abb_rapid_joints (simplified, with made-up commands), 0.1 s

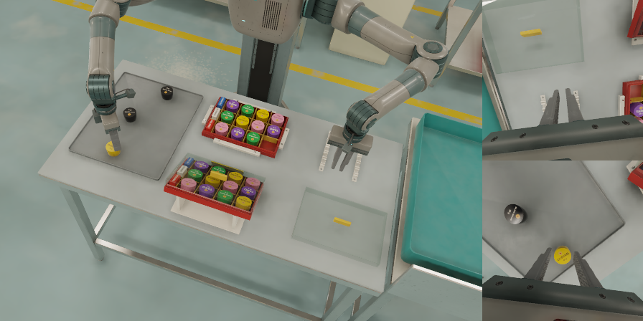R joints 103 29 -121 60 -67 75 74, 767 -304 64, -1 1 -100, 75 66 0, 56. L joints 107 62 -110 97 -83 84 35, 596 447 102, 0 0 -100, 2 -100 0, 17. Torso joints 637. Base. Camera 1521 318 1277, -57 -13 -81, -33 94 8
T_ROB_R: MoveAbsJ [102.7,28.8,-120.6,60.2,-67.1,74.9,73.8], v10, fine, tool0;
T_ROB_R: g_MoveTo 56.0;
T_ROB_L: MoveAbsJ [107.4,62.0,-109.7,96.9,-82.6,84.5,34.6], v10, fine, tool0;
T_ROB_L: g_MoveTo 16.9;
Set_torso [636.6];
Set_base [0.0,0.0,0.0];

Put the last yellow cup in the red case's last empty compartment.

T_ROB_R: MoveAbsJ [101.8,28.1,-120.6,57.4,-67.2,74.9,73.2], v150, fine, tool0;
